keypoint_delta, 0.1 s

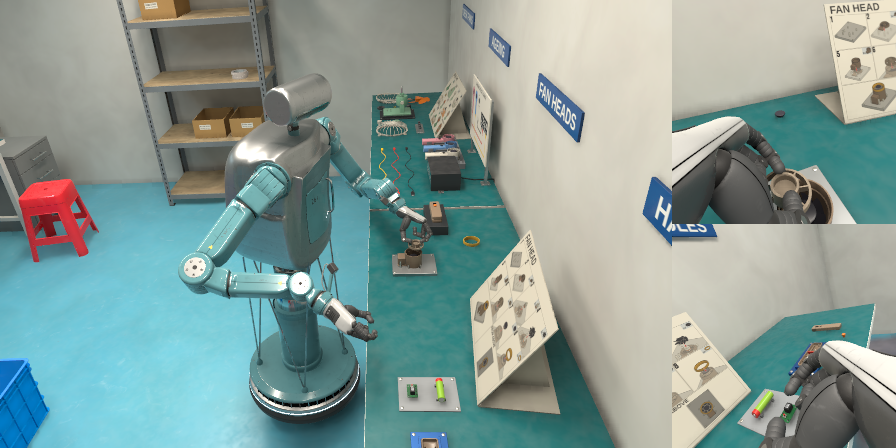R 43 898 1013, 86 50 12, 14 0 -99, 17, tips 17 24 106, 17 69 107, 7 44 74. L 212 962 1502, -4 81 -59, -100 0 7, 14, tips 18 -27 107, 18 -66 108, 6 -45 63. Base. Camera 1045, -3 50 87, 100 7 0

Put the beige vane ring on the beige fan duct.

R500500500t500500500i500500500m500500500 L490501481515507509488507511t500497498i501505498m500500500 B500500500
